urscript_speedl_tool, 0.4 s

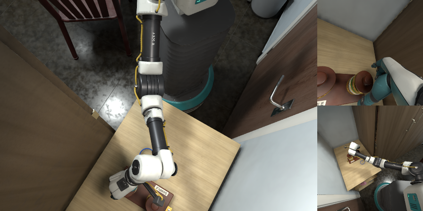R -108 935 -68, 1 100 -1, -85 0 -53, 70, tips 15 -11 123, 15 104 124, 7 43 69, -10 41 60, -21 39 55. Base. Camera 1080, 1 97 25, 100 -1 0

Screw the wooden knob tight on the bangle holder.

speedl(in_tool([-0.022, -0.090, -0.060, -0.01, 0.55, 0.01]), a=5)
rq_move(66)
set_thumb([0.000, 0.000, 0.000])
set_index([0.000, 0.000, 0.000])
set_middle([0.000, 0.001, 0.004])
set_ring([0.000, -0.002, 0.008])
set_little([0.000, 0.000, 0.003])
set_base([0.000, 0.000, 0.000])
